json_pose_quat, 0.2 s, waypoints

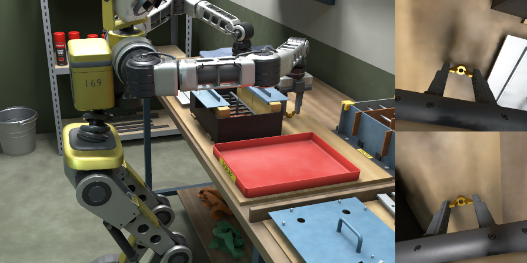R 550 -69 36, 0 0 -100, 100 1 0, 40. L 465 165 36, 0 0 -100, -100 -1 0, 40. Base. Camera -150 -1295 601, 27 86 -43, 96 -29 2
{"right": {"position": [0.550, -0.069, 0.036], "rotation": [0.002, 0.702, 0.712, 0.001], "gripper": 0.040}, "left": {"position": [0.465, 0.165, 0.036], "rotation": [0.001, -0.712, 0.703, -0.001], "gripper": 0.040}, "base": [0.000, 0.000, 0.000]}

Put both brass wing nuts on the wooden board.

{"right": {"position": [0.550, -0.069, 0.034], "rotation": [0.001, 0.702, 0.712, 0.000], "gripper": 0.051}, "left": {"position": [0.465, 0.165, 0.034], "gripper": 0.050}}
